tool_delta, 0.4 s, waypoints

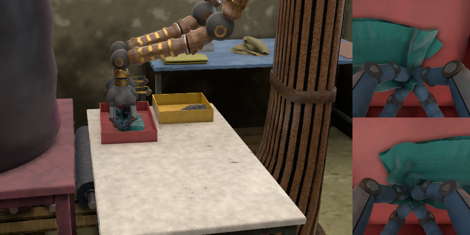R -235 768 2100, 0 100 0, -60 0 -80, 11, tips 0 -18 175, 15 -1 173, -2 13 172, -10 2 171. L -213 769 1949, 0 100 1, 80 0 -60, 13, tips 0 18 174, 17 1 174, -1 -15 173, -15 1 173. Base. Camera 808, 0 35 94, 100 -1 0

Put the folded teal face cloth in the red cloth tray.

R498502505500500500489t500522486i469501477m502472480r525498480 L498498504500500500487t500479486i468500477m501530478r529500479 B500500500
